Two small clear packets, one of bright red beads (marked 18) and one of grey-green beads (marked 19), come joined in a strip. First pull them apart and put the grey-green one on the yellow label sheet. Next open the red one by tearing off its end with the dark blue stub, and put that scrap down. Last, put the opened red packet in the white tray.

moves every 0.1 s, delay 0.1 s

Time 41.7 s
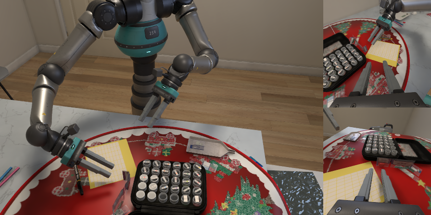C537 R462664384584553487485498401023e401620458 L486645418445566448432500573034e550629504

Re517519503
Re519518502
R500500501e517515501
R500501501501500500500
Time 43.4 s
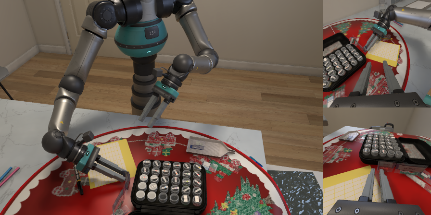C537 R472669383584552486485498401013e416633458 L486645418445566448432500573034e550629504

hold
hold
R500500500500501500496
hold
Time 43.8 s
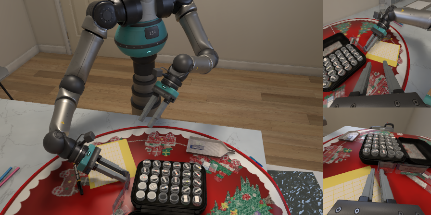C537 R473670383584552486485498401009e416633458 L486645418445566448432500573034e550629504

R500500500500500500497
hold
R500500500500500500497
hold
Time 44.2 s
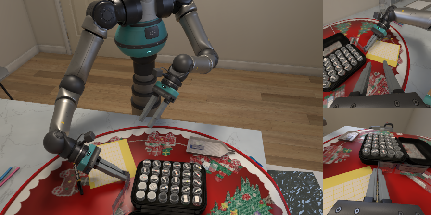C537 R473670383584552486485498401001e416633458 L486645418445566448432500573034e550629504

hold
hold
R497493500
R495485502500502500500
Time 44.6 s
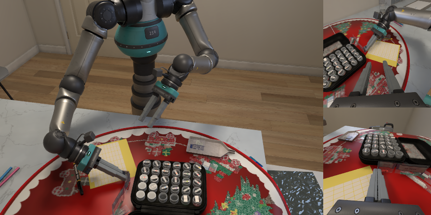C537 R472669383584552486485498401000e416633459 L486645418445566448432500573034e550629504

R496481509500507500500
R500482519501512500500e482513535
R505489527501516500500e485518546
R510497532501518500500e490518551
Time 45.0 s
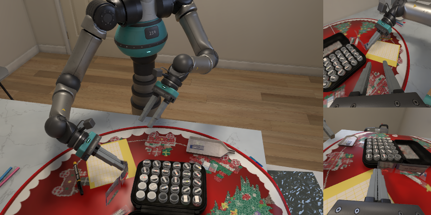C537 R472662390581553473469499405000e409637472 L486645418445566448432500573034e550629504

R512500535501518499500e495517553
R512500535501518499500e502515552
R512500535501518499500e509514552
R512500534501517499500e517513550
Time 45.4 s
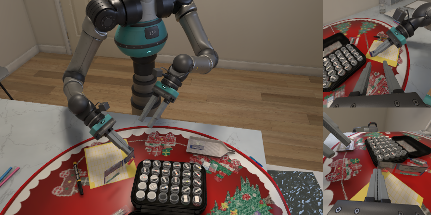C537 R477662405571552453444501417000e409644495 L486645418445566448432500573034e550629504

R511500531502515499500
R508500525501513499500
R505500518501509500500
R503500511500506500500
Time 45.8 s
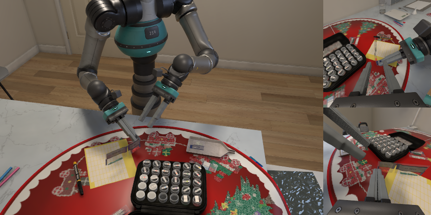C537 R480662416562552441430503429000e417647509 L486645418445566448432500573034e550629504

hold
hold
R500500500
hold
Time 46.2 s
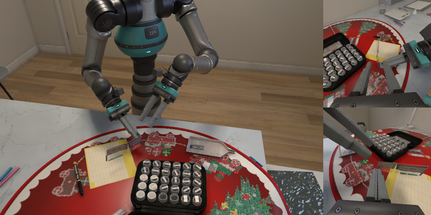C537 R481662418559552439427503431000e420648515 L486645418445566448432500573034e550629504

hold
hold
hold
hold
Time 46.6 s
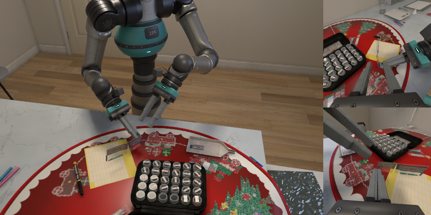C537 R481662418560552439427503431000e420648515 L486645418445566448432500573034e550629504

hold
hold
hold
hold
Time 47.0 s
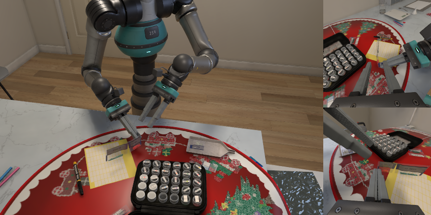C537 R481662418560552439427503431000e420648515 L486645418445566448432500573034e550629504

hold
hold
hold
hold
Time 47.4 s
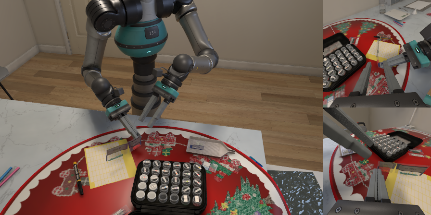C537 R481662418560552439427503431000e420648515 L486645418445566448432500573034e550629504

hold
hold
hold
hold
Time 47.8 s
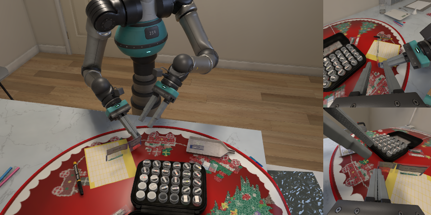C537 R481662418560552439427503431000e420648515 L486645418445566448432500573034e550629504

hold
hold
hold
hold
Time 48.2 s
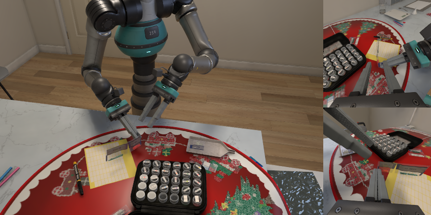C537 R481662418560552439427503431000e420648515 L486645418445566448432500573034e550629504

hold
hold
hold
hold
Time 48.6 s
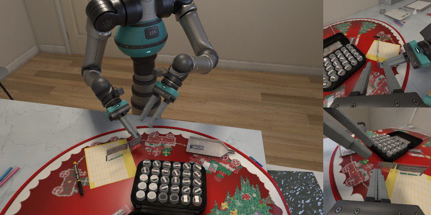C537 R481662418560552439427503431000e420648515 L486645418445566448432500573034e550629504

hold
hold
hold
hold
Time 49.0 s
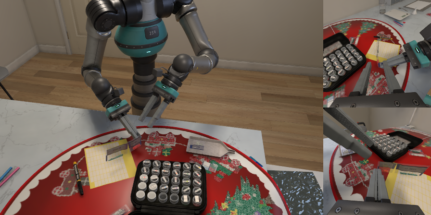C537 R481662418560552439427503431000e420648515 L486645418445566448432500573034e550629504

hold
hold
hold
hold
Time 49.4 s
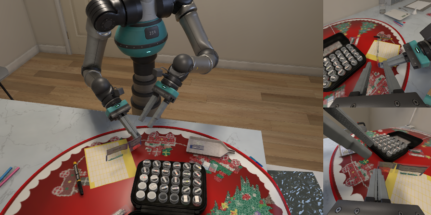C537 R481662418560552439427503431000e420648515 L486645418445566448432500573034e550629504

hold
hold
hold
hold
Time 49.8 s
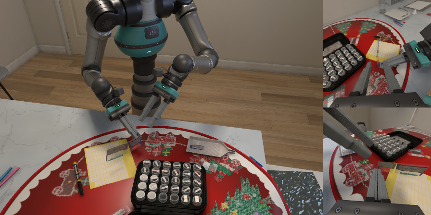C537 R481662418560552439427503431000e420648515 L486645418445566448432500573034e550629504

hold
hold
hold
hold
